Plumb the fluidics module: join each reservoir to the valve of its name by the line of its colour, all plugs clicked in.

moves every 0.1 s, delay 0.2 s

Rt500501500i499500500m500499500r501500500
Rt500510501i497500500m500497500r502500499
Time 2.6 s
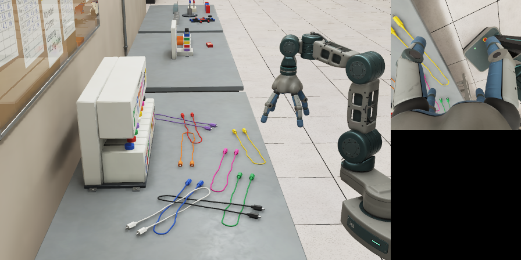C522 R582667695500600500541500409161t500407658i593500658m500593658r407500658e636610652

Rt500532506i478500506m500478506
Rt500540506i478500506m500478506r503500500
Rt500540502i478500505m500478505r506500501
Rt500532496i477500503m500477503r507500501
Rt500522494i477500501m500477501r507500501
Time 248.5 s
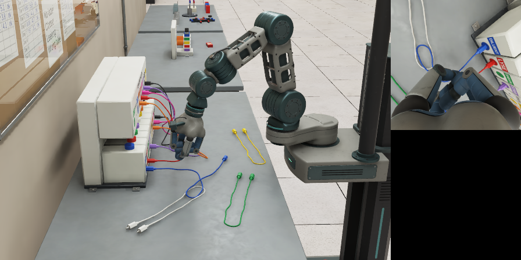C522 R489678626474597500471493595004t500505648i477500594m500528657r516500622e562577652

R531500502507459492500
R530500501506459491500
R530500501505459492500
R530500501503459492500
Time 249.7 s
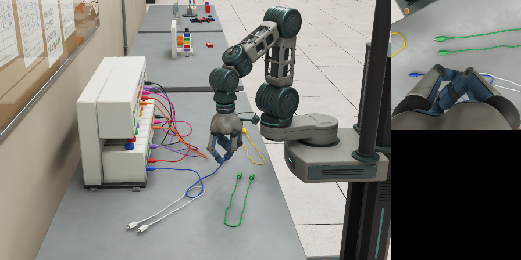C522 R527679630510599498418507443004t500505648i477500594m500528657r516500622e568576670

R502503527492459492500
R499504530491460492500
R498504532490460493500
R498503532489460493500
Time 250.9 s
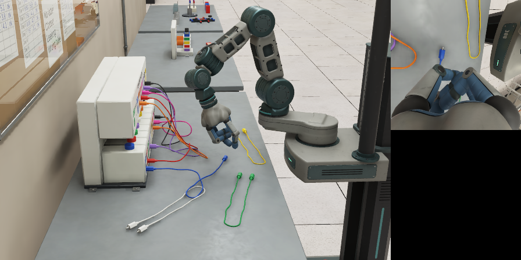C522 R525682666544590496569464437004t500505648i477500594m500528657r516500622e547580688

R488513499492487498500
R496513500
R500509500500499501500
R500505500
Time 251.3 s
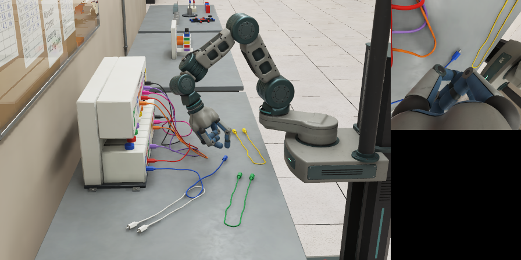C522 R519687666550587496581452467004t500505648i477500594m500528657r516500622e537585688

hold
hold
hold
R500505500r507500486
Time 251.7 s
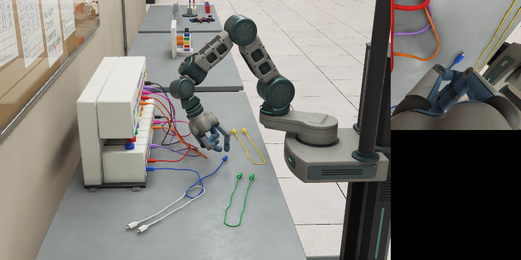C522 R519689667549587497582453467004t500505648i477500594m500528657r516500622e537586688

R500510499
R499516499
R499519499
R499518500
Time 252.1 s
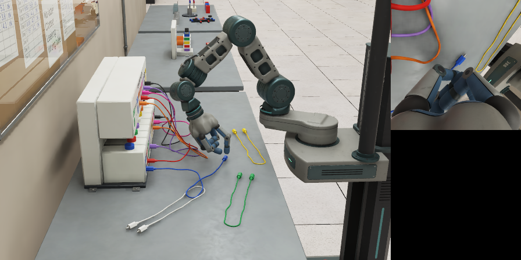C522 R519693666549587497582453467004t500505648i477500594m500528657r516500622e535587687

R500514500
R500510500
R500506500
hold
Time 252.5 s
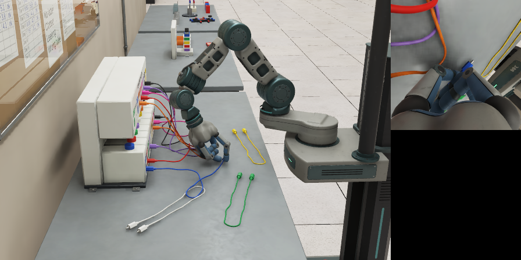C522 R519700666549587497582453467004t500505648i477500594m500528657r516500622e531590686

hold
hold
Rm500493501
Rm500484493
Rm500484493
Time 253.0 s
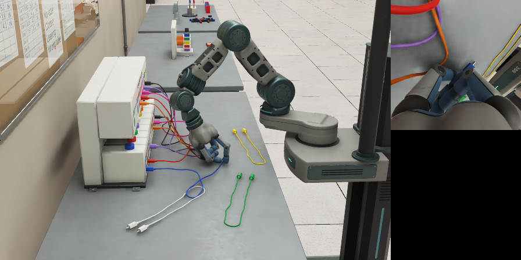C522 R518700666549587497582453467003t500506647i477500594m500527657r516500622e531590686

Rm500484493
Rm500484492
R500501500t500501500
Rt500502500m500485492
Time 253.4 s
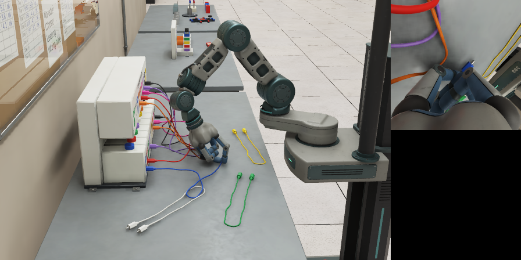C522 R519700666549587497582453467000t500505648i477500594m500521656r516500622e531590686

Rt500503500
Rt500504499
hold
hold
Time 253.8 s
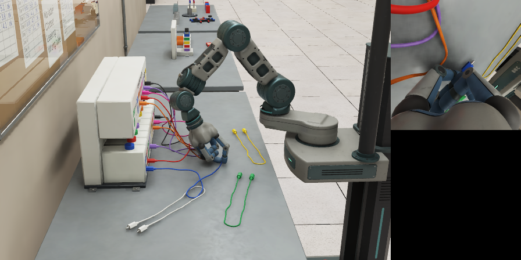C522 R518700666549587497582453467000t500506648i477500594m500521656r516500622e531590686

hold
hold
R500496500
R500491500501501501500t500499499
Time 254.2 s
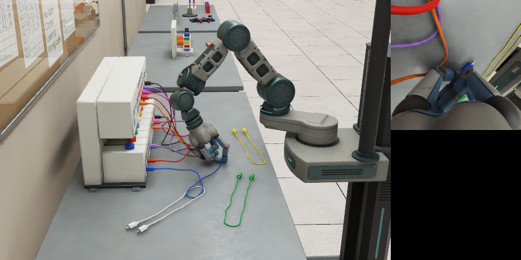C522 R518700666549587497582453467000t500506649i477500594m500522656r516500622e531590686

R499486499502504505500t500499498
R498483499504506509500t500499497
R498483499504508511500t500500497
R497484499504509513500t500503497
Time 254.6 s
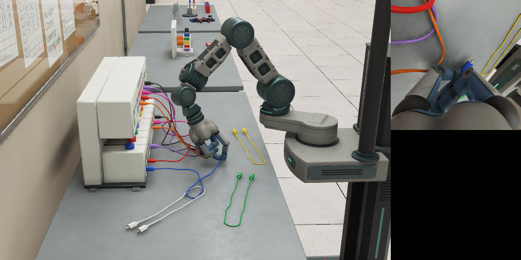C522 R518695666543590497583460461000t500504647i477500594m500520656r516500622e538586687

R497485499504510513500t500506498
R497486499504509512500t500509499
R498489500503507510500t500510499
R498492500502505507500t500511498
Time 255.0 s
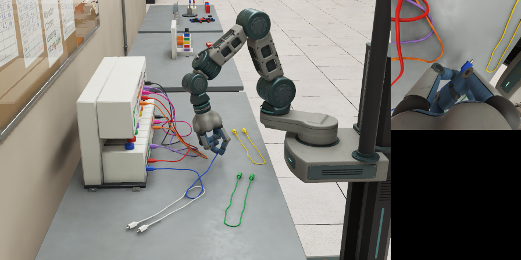C522 R516688666525597498583478448000t500505648i477500594m500520656r516500622e551580689

R499496500t500509496
R499499499500501501500t500507495
Rt500506494
hold
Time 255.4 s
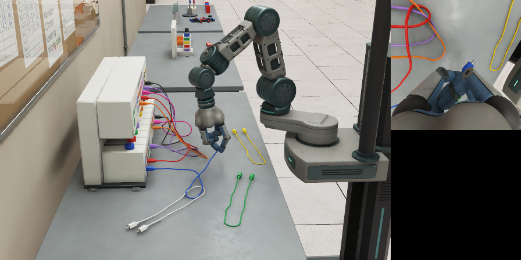C522 R515686665518598499581484444000t500508650i477500594m500523657r516500622e555578690

R501499500r508500484
R500496500501504500500
R500492500502510501500
R500484500503519502500
R501477500505527502500
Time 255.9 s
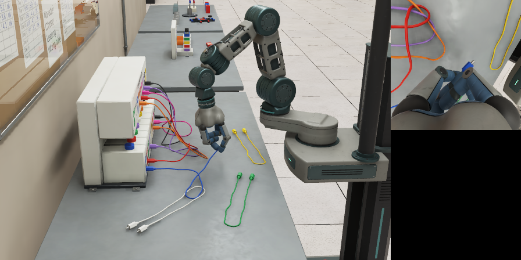C522 R515685665518598499578485440000t500508649i477500593m500523657r516500621e557578690

R501471500506535503500
R501468500506540503500
R501466500505541504500
R500466500505542504500
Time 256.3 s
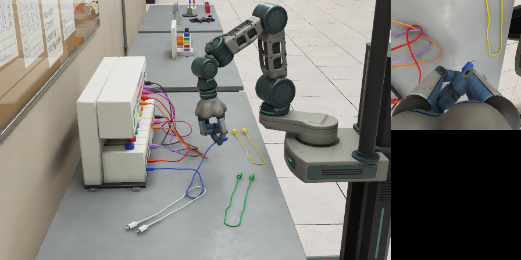C522 R515674665513599499545493411000t500508649i477500593m500523657r516500621e567576692

R501466500504542503500
R500466500503542503500
R500466500503543503500
R501466500502543504500
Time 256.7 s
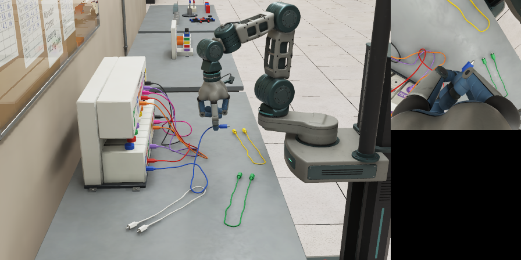C522 R516659665506600499485500401000t500508649i477500593m500523657r516500621e577576693

R501466500501542504500
R500467500501542504500
R498472497500539503500
R496478495499535503500
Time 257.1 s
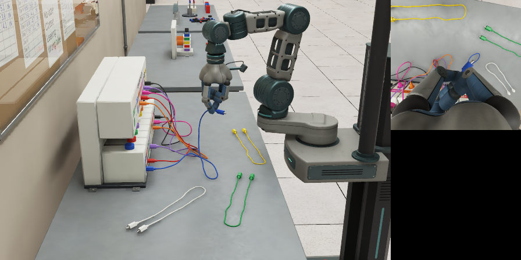C522 R516644666499600500429499430000t500508649i477500593m500523657r516500621e583578692

R491484492499536503500
R484490486499539504500
R478497482498541504500
R474503484497542504500
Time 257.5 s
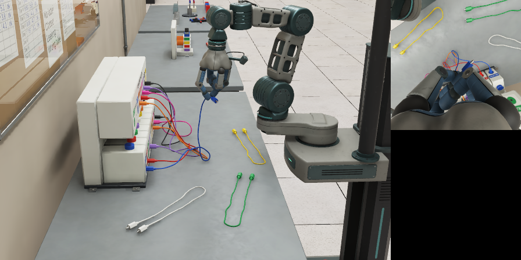C522 R513635663495600500402495479000t500508649i477500593m500523657r516500621e582578687

R471506491496542505500
R468507495496541505500
R467507497495541505500
R466507499494542506500
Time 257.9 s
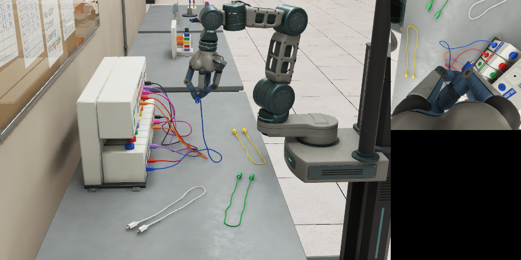C522 R501636657489599501409489541000t500508649i477500593m500523657r516500621e574576680

R467508500493542506500
R467508499492541505500
R467508499492540505500
R468508499492539506500
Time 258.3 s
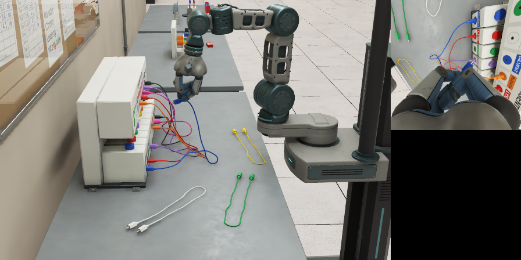C522 R487639657482598501452490587000t500508649i477500593m500523657r516500621e566576675

R470510499493532505500
R470514499496520503500
R473515500498509502500
R480511499
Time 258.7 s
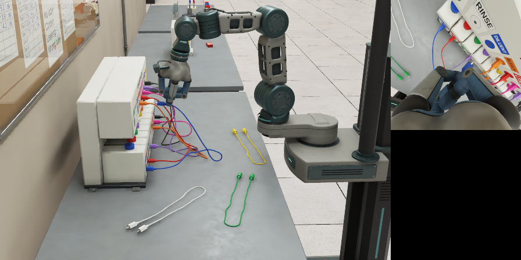C522 R473643657477597502502499600000t500508649i477500593m500523657r516500621e556577671

R488505500
R493501500
R496501500
R499500500
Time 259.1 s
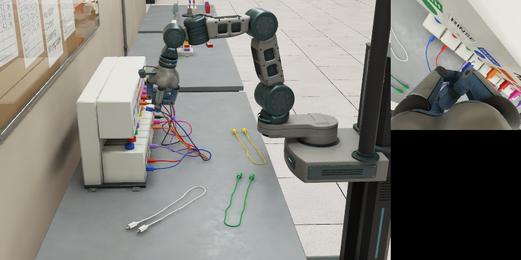C522 R465647656476597502506500600000t500508649i477500593m500523657r516500621e550578670

hold
hold
hold
hold
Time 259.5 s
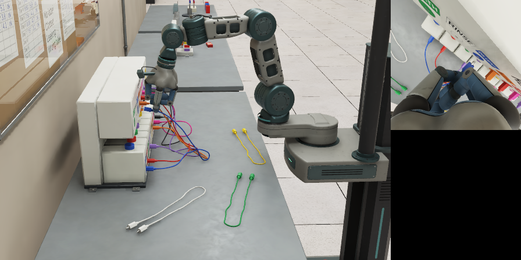C522 R465647656476597502506500600000t500508649i477500593m500523657r516500621e550578670

hold
hold
R497500501500500498500
R493500501500499496500
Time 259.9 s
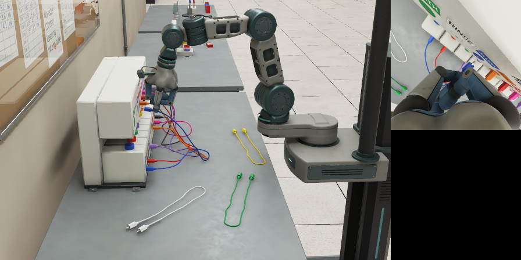C522 R465647656476597502506500600000t500508649i477500593m500523657r516500621e550578670

R491501501500499496500
R492501500
R494499500500500501500
R495497500500500504500
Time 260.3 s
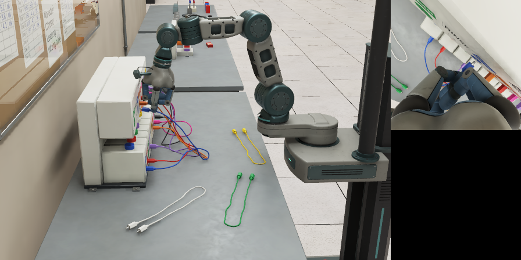C522 R462648657480598501505500600000t500508649i477500593m500523657r516500621e545580670

R496495500500499507500
R496493500500499509500
R494495500500500507500m500484492
R491498499500500504500
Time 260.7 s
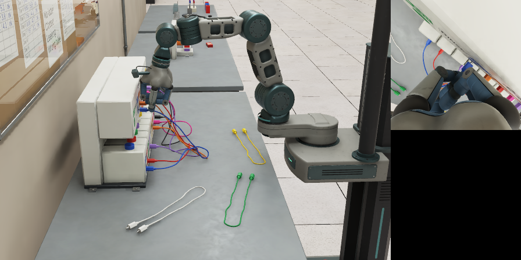C522 R461646657474597501505500600000t500508649i477500593m500523657r516500621e548579670

hold
R493500500500500502500
hold
hold
